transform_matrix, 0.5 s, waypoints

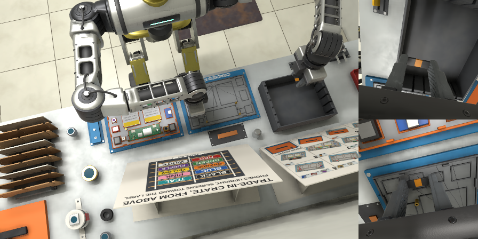R 351 40 16, 0 0 -100, -100 1 0, 33. L 362 395 99, 0 0 -100, 100 -1 0, 33. Base. Camera 668 -67 989, -29 5 -96, 25 97 -2
right matrix: -0.009 -1.000 0.002 0.351 -1.000 0.009 -0.003 0.040 0.003 -0.002 -1.000 0.016; gripper: 0.033
left matrix: 0.009 1.000 0.002 0.362 1.000 -0.009 0.002 0.395 0.002 0.002 -1.000 0.099; gripper: 0.033
base: 0.000 0.000 0.000

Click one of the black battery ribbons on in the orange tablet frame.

right matrix: -0.009 -1.000 0.002 0.352 -1.000 0.009 -0.003 0.019 0.003 -0.002 -1.000 0.041; gripper: 0.029
left gripper: 0.029
